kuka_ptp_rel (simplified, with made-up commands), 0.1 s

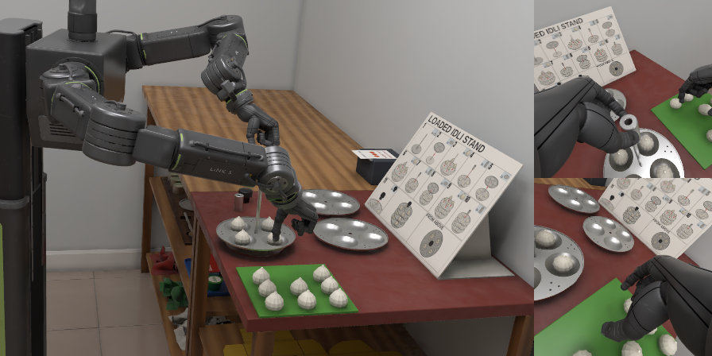R joints 97 65 -109 86 122 -47 -25, 552 -310 104, -14 20 -97, 81 58 1, 33, tips 12 8 104, 13 70 106, 5 37 63, -8 34 56, -18 33 50. L joints 106 8 -98 104 58 -69 124, 487 -148 215, 6 -47 -88, -99 -14 0, 10, tips 13 -24 105, 13 -55 106, 6 -37 55, -9 -35 49, -18 -34 44. Torso joints 717. Base. Camera 463 -1672 703, 2 94 -33, 100 1 9

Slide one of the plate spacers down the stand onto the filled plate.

R: GRIP(33.2)
L: PTP_REL {A1 -0.22, A2 -0.07, A3 -0.13, A4 -0.02, A5 -0.29, A6 0.04, A7 0.13}
L: GRIP(0.0)
